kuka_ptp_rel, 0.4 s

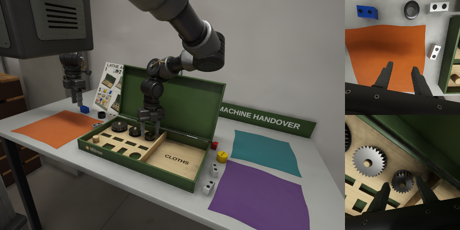R joints 60 30 -99 91 -65 -27 109, 433 -223 53, 0 0 -100, 62 -78 0, 57. L joints 65 23 -92 95 -80 -24 137, 451 156 126, 0 0 -100, -41 -91 0, 41. Torso joints 944. Base. Camera -266 -445 491, 89 16 -42, 22 -97 10

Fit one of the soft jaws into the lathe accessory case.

R: PTP_REL {A1 1.90, A2 3.03, A3 0.64, A4 6.26, A5 -3.17, A6 -0.02, A7 3.65}
L: PTP_REL {A1 3.69, A2 -4.59, A3 -8.26, A4 -1.65, A5 5.91, A6 2.75, A7 3.50}
